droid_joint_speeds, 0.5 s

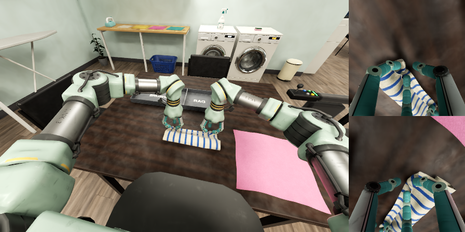R joints 81 19 -84 79 -135 111 24, 561 -81 28, 0 0 -100, -100 -1 0, 30, tips 0 -23 147, 20 11 146, -19 11 147. L joints 92 23 -103 84 -115 93 33, 551 112 28, 0 0 -100, 100 1 0, 30, tips 0 23 147, 20 -11 147, -20 -12 147. Torso joints 242. Base. Camera 108 17 536, 70 14 -70, 20 -98 0

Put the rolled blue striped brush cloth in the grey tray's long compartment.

[0.20, 0.01, 0.00, 0.01, 0.10, 0.15, -0.07, 0.75, 0.000, -0.008, 0.000, 0.008, 0.004, 0.000, -0.007, 0.006, -0.001, 0.13, 0.17, 0.03, 0.23, 0.02, 0.11, 0.18, 0.53, 0.000, 0.042, 0.000, 0.034, -0.020, 0.001, -0.038, -0.021, 0.001, 0.000, 0.000, 0.000, 0.000]
